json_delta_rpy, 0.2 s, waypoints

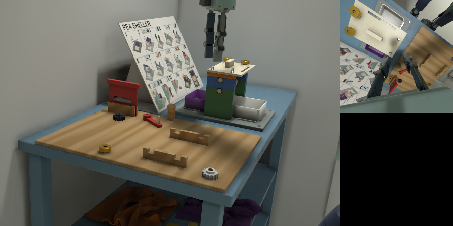R 467 -147 1071, 0 0 -100, -72 70 0, 44. Base. Camera 116 995 1262, 36 -88 -31, -91 -40 6

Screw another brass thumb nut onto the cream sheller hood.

{"arm": {"position": {"x": 15.1, "y": 49.8, "z": -14.0}, "rotation": {"roll": 0.5, "pitch": -0.2, "yaw": 14.5}}, "base": {"forward": -0.1, "left": -0.1, "turn_left": 0.0}}
